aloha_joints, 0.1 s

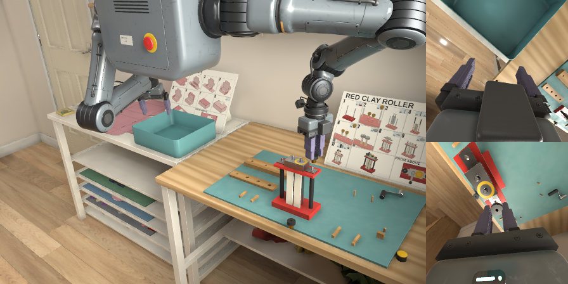R joints 84 75 -121 133 -62 -26 -109, 257 -330 227, 0 0 -100, 95 -33 0, 25. L joints -31 -4 14 137 41 -91 -25, 255 382 226, 23 12 -97, 49 -87 2, 94. Torso joints 684. Base. Camera -712 -811 783, 66 61 -43, 65 -76 -7
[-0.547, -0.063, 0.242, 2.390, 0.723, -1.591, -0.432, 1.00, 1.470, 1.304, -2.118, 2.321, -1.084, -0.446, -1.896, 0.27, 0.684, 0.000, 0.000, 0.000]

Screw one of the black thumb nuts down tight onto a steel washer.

[-0.548, -0.062, 0.241, 2.390, 0.722, -1.590, -0.431, 1.00, 1.446, 1.304, -2.128, 2.313, -1.055, -0.467, -1.907, 0.00, 0.685, 0.000, 0.000, 0.000]
